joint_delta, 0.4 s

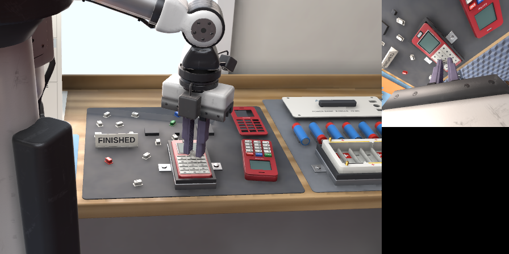R joints -50 108 100 118 79 73 -66, 670 -52 56, 1 0 -100, 3 -100 0, 12. Torso joints 594. Base. Camera -142 -391 554, 82 35 -46, 42 -91 5

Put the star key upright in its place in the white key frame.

R481511509553509480172497
